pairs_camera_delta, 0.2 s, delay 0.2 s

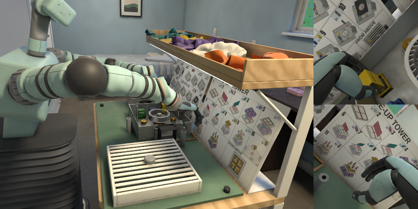R 128 76 838, 19 89 42, 94 -28 17, 33, tips 13 17 104, 17 62 105, 4 62 105. L 43 8 1194, -5 93 38, -96 6 -28, 28, tips 12 -19 104, 15 -59 105, 3 -59 105. Base. Camera 521, 4 -93 -37

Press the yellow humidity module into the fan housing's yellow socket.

R: position x=+0 y=+0 z=+0 grip=+1 thumb thumb_x=+0 thumb_y=+0 thumb_z=+0 index index_x=+0 index_y=+0 index_z=+0 middle middle_x=+0 middle_y=+0 middle_z=+0 | L: position x=+0 y=+2 z=+0 rotation rx=+0.0 ry=+0.1 rz=-0.2 grip=-15 thumb thumb_x=+3 thumb_y=-35 thumb_z=-15 index index_x=+1 index_y=+23 index_z=-8 middle middle_x=+1 middle_y=+13 middle_z=-5 | base forward=+0 left=+0 turn_left=+0.0
